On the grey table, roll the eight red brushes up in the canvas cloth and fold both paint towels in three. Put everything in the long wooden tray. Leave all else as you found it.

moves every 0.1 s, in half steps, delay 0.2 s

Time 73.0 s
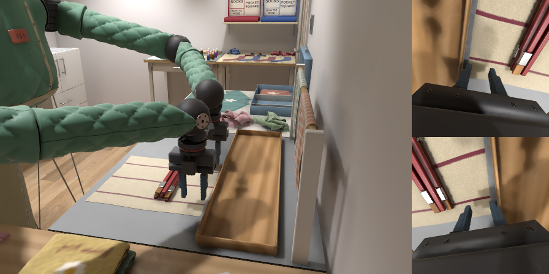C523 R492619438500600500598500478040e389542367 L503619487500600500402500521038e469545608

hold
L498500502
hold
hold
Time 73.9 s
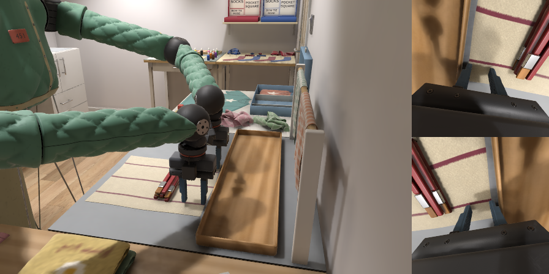C523 R492621438500600500598500478040e389543367 L503621487500600500402500522038e468546608

R496506502 L498508502
R496504502 L498506502
R496502502 L498502502
L498502502
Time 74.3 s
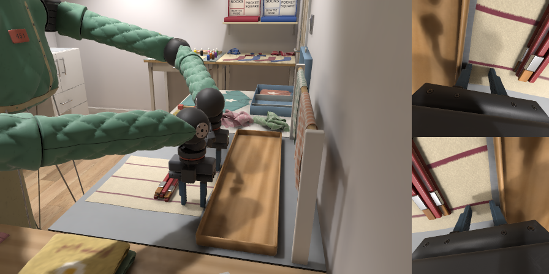C523 R492623438500600500598500478040e389544367 L503623487500600500402500522038e468547607

R498500502
R498500502
hold
R498500502500500500496 L498502502500500500497
hold
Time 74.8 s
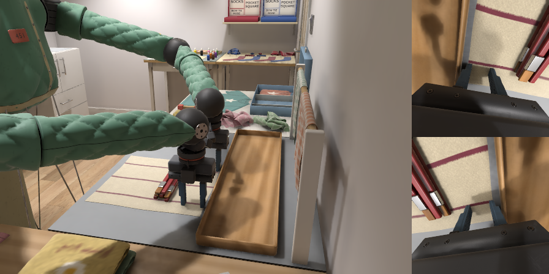C523 R492623438500600500598500478040e389544367 L503623487500600500402500522038e468547607

hold
R498500502500500500497
hold
hold
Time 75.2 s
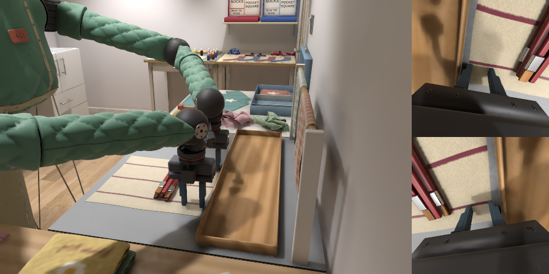C523 R492623438500600500598500478034e389544367 L503623487500600500402500522036e468547607

R498500502500500500497 L498500502500500500497
R496500502 L496500502500500500497
R494500502500500502497 L494502502500500500495
R492500502 L492502504
